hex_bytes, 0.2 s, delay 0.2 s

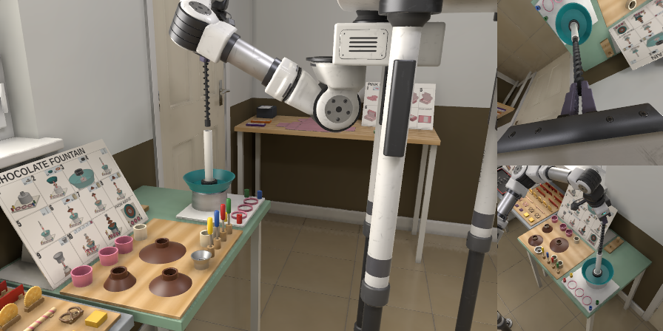R -138 47 1334, -26 94 21, -62 0 -79, 7. Base. Camera 562, 0 29 96, 100 0 0

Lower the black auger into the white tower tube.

82D7FD877800800800FFE800800800
